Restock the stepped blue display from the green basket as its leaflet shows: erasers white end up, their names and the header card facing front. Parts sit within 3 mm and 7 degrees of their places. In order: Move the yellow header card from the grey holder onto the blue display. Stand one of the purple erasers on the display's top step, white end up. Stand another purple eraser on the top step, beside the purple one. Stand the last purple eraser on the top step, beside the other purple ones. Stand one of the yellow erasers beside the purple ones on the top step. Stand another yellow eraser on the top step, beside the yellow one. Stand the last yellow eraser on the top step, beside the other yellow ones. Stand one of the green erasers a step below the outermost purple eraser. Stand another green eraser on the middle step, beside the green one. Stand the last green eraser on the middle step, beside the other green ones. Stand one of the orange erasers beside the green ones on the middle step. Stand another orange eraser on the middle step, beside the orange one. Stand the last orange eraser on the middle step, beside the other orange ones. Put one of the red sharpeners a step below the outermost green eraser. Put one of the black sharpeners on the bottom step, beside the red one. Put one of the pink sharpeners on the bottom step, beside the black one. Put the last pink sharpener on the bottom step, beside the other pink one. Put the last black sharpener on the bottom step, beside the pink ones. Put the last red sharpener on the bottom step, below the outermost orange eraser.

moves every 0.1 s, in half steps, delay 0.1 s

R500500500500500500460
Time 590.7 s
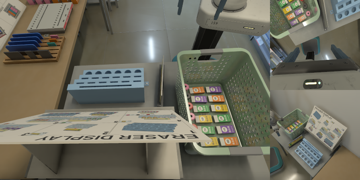C560 R546589373499600500405499532110e599484433

R489514496497498500460
R473536487494494499460
R459558478492490499460
R450570472490488500460
R445576473488488501460
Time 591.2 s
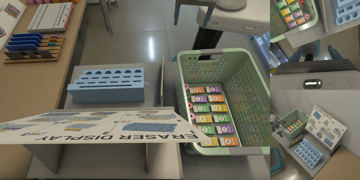C560 R538600368500600494403502525079e590486425

R445578473488488501460
R445578473490490503460
R445578473491490504463
R452570476491490504500
R461558481494492505500
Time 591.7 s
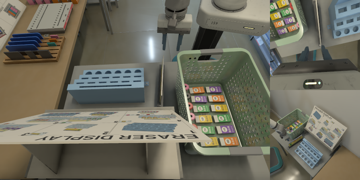C560 R523621361500599486401502515034e571495411

R470540487494494505500
R481526491
R489514496
R496506498
hold
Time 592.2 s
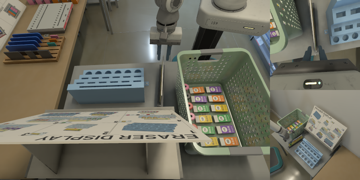C560 R519628359499599483401501512024e565499408

hold
R500502500
R501522502500500503500
R504542502
R503546500
R500536500
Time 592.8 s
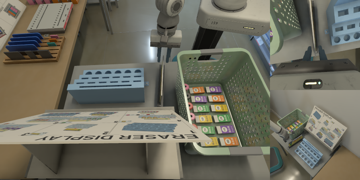C560 R519634359497598483401499512024e562502405

R500526500
R501518502
R500510500
R500506500
hold
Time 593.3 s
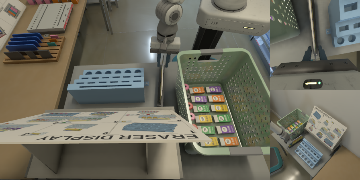C560 R519640359497598483401499512024e560505403

hold
R500498500500500500476
hold
R500500500
hold
hold
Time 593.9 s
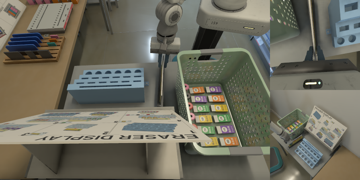C560 R519640359497598483401499512009e560505403

hold
hold
hold
R500476500
R500452500
R500438493498508497500
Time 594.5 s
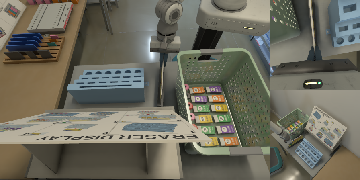C560 R519637359498598483401500512003e561504403

R497442482497520490500
R496458471496528485500
R495474466495530484500
R495486466495532484500
R494492465495534484500
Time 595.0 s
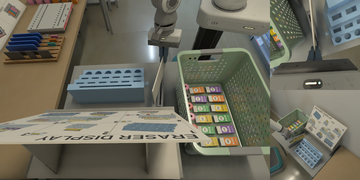C560 R518625353504598480406511533003e565500407

R493496463495534484500
R491498462495534484500
R491500462496534485500
R491500462496534485500
R489498461498534487500
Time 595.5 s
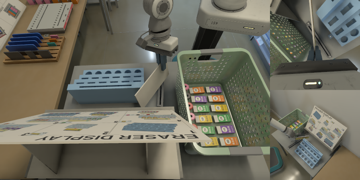C560 R516625342512596473427527563003e560505402

R486496461499534488500
R487492460499536488500
R486488461502536489500
R483480460503536490500
R479474461502536493500
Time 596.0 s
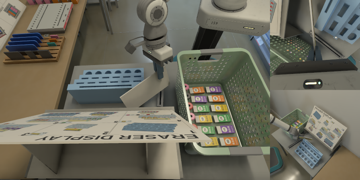C560 R512622331512595470455532583003e558508398

R469464461506536498500
R458454464508536501500
R442446466510534507500
R430442472512530513500
R420448487517526517500
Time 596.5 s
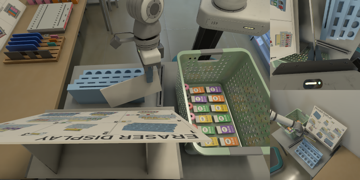C560 R501611322502597474481525595003e558510395

R416460505521522519500
R421478518523518518500
R433492524522516516500
R451502524518512511500
R469506518512508506500
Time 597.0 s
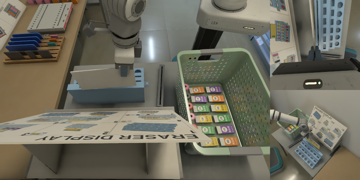C560 R481603325484599495497505600003e554517390

R483504510507504502500
R492502506
R498500501501500502500
hold
hold
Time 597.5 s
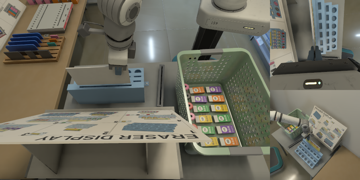C560 R477604327482598500500500600003e552520389

hold
R501508502501500504500
R503516500502500509500
R504518499500500507500
R502514499
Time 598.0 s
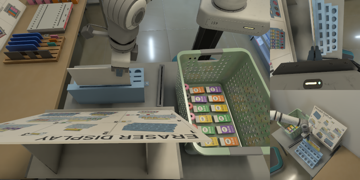C560 R478607327477597500500499600003e553519388

R501510502
R504506502
R506504501
R504504499
R500508500499500496500
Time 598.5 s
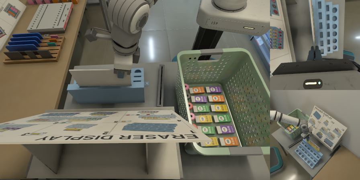C560 R478609327477597500500500600003e553519388

R498510501500500493500
R498510501500500493500
R498508501501500494500
R498508501
R497508500500500497500
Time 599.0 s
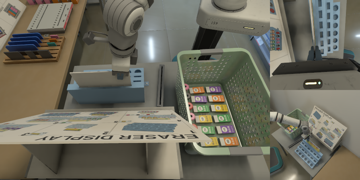C560 R478611327481598500500500600003e551521388

hold
R500500500
hold
hold
R500498500500500500510
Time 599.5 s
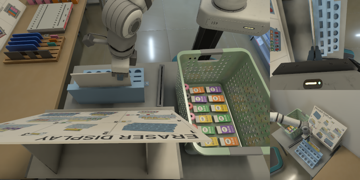C560 R478612327482598500500500600003e550522387

R500498500500500500506
hold
hold
hold
hold
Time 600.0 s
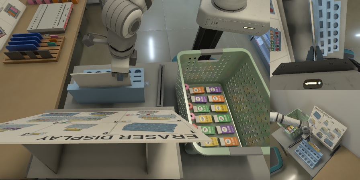C560 R478612327482598500500500600008e551522387

hold
R500478500
R501454502
R508432501499500498500
R523426501499500496500
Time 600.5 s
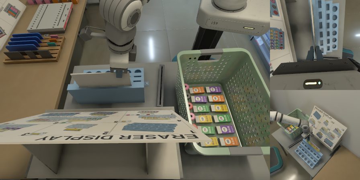C560 R478603327482598500500500600008e552519389

R556442501500500490500
R588464502499500486526
R603482501501500484500
R606494499500500483500
R605504494500500480500
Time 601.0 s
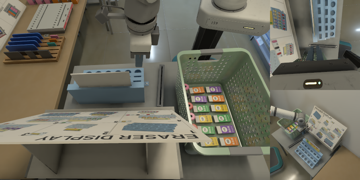C560 R498594327493600500500500600012e561510393

R606506491500500480500
R606508486500500483500
R603510478500500483500
R599512466501500482500
R592512457500500480500
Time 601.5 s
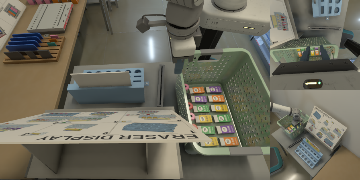C560 R526596323509600499500501600034e571504393

R582514449501498482500
R570514446500498483500
R553512451499500486500
R537508463500502490500
R519502481501500494500
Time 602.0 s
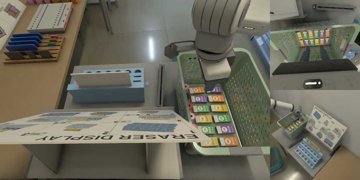C560 R545600309523597500499500600034e574508385

hold
R500500500
hold
R502504499
R518526491
R537552480500498500500
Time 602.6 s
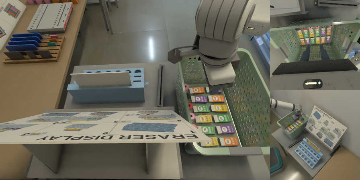C560 R547600308525597501499500600034e574510383

R549574472
R551588468500498497500
R548594467500498493500
R545598467500498493500
R543598468500498493500
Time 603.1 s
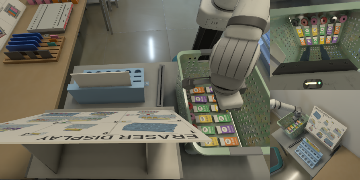C560 R560623299528596502497499600034e576522370

R542594469500500493500
R535584474498500494500
R529570479498500494500
R521548485
R513530490499500498500
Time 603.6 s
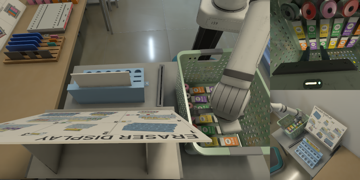C560 R569645292533594502496499600034e576534361

R506514495
hold
hold
hold
hold
R500506500
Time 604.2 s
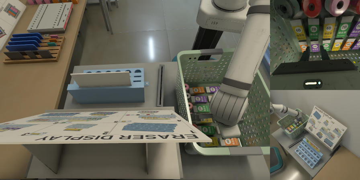C560 R571649291534594501496500600034e576537359

R503514500500498500500
R503518500
R500520500
R498520501
R500518500
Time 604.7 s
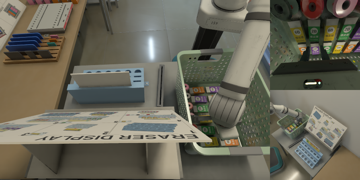C560 R571653291534594502495500600034e576540358

R500512500
R501506502
R500502500
hold
R500500500
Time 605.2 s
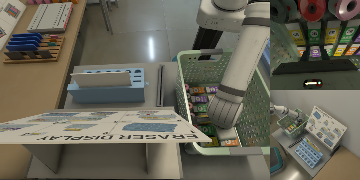C560 R571656291534594502495500600034e576541357

R501500502500500500466
hold
hold
hold
hold
hold
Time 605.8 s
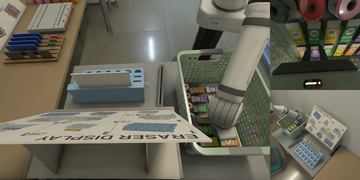C560 R571656291534594502495500600026e576541357

R498476501
R497450502498500501500
R488424507496496508500
R476412515493492518500
R465412521492490526500
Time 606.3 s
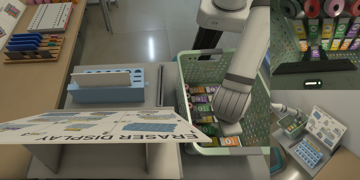C560 R568641293528596500492503600026e578530363

R459422525488486531500
R456430528487484532500
R456436528487486532500
R456438528485486534500
R456440528485484534500
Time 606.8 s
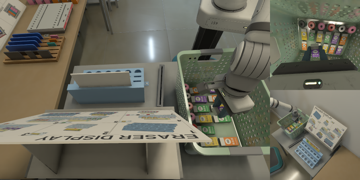C560 R558624299502599490479510597026e582514375

R454440529484484532500
R453438527484482529500
R453438527484482529500
R453440530483482530500
R451440531481480529500
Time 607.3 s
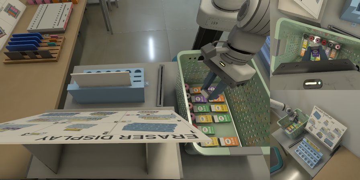C560 R545607307477593473459516590026e587500391

R451440531482478526500
R451446531483478525500
R450452530482478526500
R447464532482478526500
R441478534483476525500
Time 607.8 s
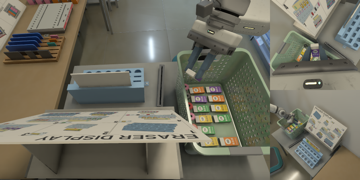C560 R530592316463578449435517574026e589490410

R438494534483476525500
R437508536485474524500
R439522538485472521500
R441532538485472521500
R444540539484470519500
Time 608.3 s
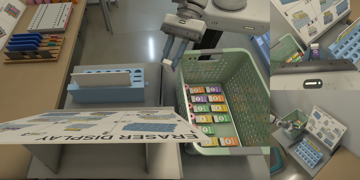C560 R515595325463563431417512555026e582491413

R447544539485470516500
R449546538485468514500
R451546534485466514500
R453548527486466511500
R454546519484468509500
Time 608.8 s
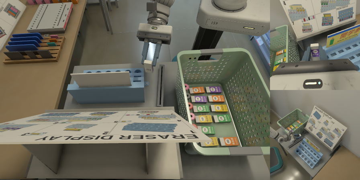C560 R501607335479547414404505526026e560500412

R459542508484470509500
R464538499486474508500
R472530493489480506500
R482520493492488503500
R490508497496494501500
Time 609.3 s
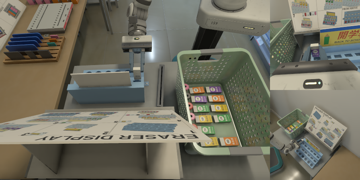C560 R492617336498536407400500502026e539517411

R497502500
R499500498
R500500500500500500500
R500500500
hold
R500502500
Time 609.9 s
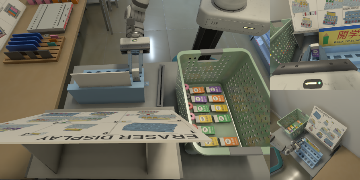C560 R491618335500534406400500500026e537520411

R501512502
R502522503500498500500
R502522503
R501516502
R500512500
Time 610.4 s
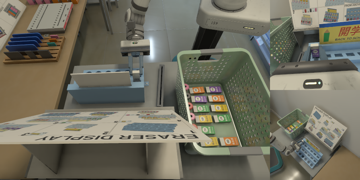C560 R491622336501535406400500499026e534523410

R500512500
R500516500
R500520500
R500518500
R500514500
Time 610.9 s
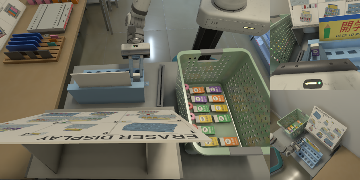C560 R491626336501535406400500499026e533525410

R500508500
hold
hold
R501500502500500500510
hold
hold
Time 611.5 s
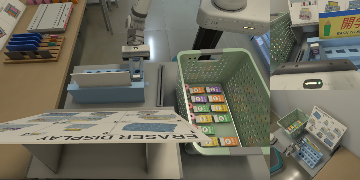C560 R491628336501535406400500499026e532527409

hold
hold
hold
R500482517
R502462533500502500500
R516446535505512496500
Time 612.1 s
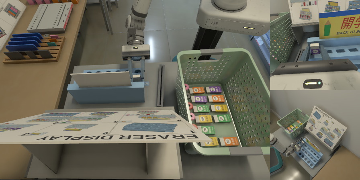C560 R491626338500535406400500499036e533523412

R531440522511524494500
R541446502514530492500
R546456488514532489500
R547464480516532488500
R549466476516532488500
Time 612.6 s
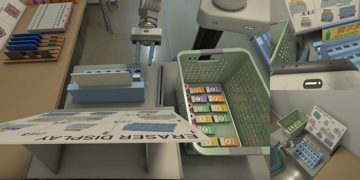C560 R499613341483543411402505521036e550507414

R551466478516532488500
R553468478516532485497
R556468478515530484500
R557470480516530481500
R559474482516528478500
